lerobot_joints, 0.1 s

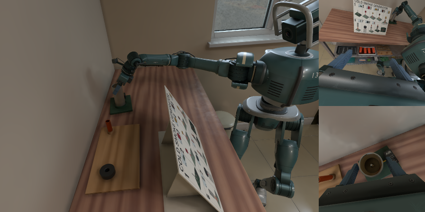R joints 97 107 -80 70 -119 76 36, 231 -841 133, 16 -56 -81, -96 -27 0, 80. L joints 70 68 -26 105 -47 88 -28, 381 234 315, 12 -84 -52, -99 -16 4, 110. Torso joints 319. Base. Camera 971 -263 644, -74 -33 -58, -37 93 -5
{"right_j1.pos": 97.2, "right_j2.pos": 106.6, "right_j3.pos": -80.4, "right_j4.pos": 70.1, "right_j5.pos": -118.6, "right_j6.pos": 75.9, "right_j7.pos": 36.3, "right_grip.pos": 73, "left_j1.pos": 70.2, "left_j2.pos": 68.0, "left_j3.pos": -26.3, "left_j4.pos": 105.1, "left_j5.pos": -46.5, "left_j6.pos": 88.0, "left_j7.pos": -28.4, "left_grip.pos": 100, "t1.pos": 318.8, "forward.pos": 0.0, "left.pos": 0.0, "turn_left.pos": 0.0}

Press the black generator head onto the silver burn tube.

{"right_j1.pos": 97.1, "right_j2.pos": 107.0, "right_j3.pos": -79.6, "right_j4.pos": 71.1, "right_j5.pos": -118.8, "right_j6.pos": 76.8, "right_j7.pos": 36.6, "right_grip.pos": 73, "left_j1.pos": 70.2, "left_j2.pos": 68.0, "left_j3.pos": -26.3, "left_j4.pos": 105.1, "left_j5.pos": -46.5, "left_j6.pos": 88.0, "left_j7.pos": -28.4, "left_grip.pos": 100, "t1.pos": 318.8, "forward.pos": -0.1, "left.pos": 0.1, "turn_left.pos": 0.0}
